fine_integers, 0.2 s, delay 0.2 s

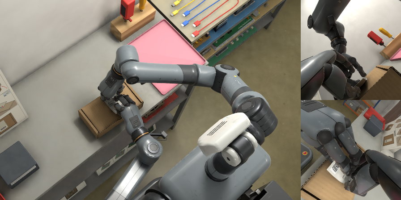R 504 -56 79, 0 -23 -97, 3 97 -23, 13, tips 17 31 124, 25 60 125, 6 62 125, -13 40 67. L 456 -46 97, 79 -5 -62, -60 20 -78, 37, tips 17 -17 123, 26 -70 125, 6 -70 125, -13 -40 66. Camera 49 386 1544, 22 -33 -92, -66 -74 11
50421,-5619,7899,545,31192,-3642,1329,1664,3149,12355,2470,6036,12472,560,6221,12495,-1307,3989,6667,45620,-4554,9710,-14640,18467,-7673,3653,1729,-1700,12273,2562,-7015,12495,560,-6991,12492,-1308,-3975,6591

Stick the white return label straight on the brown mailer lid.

50375,-5803,6919,579,31221,-3813,2442,1640,3158,12380,2670,7883,12672,560,6562,12650,-1309,3988,6677,45286,-4553,9749,-14674,18510,-7638,3228,1635,-2176,12273,2565,-7062,12509,560,-7000,12488,-1320,-3977,6605
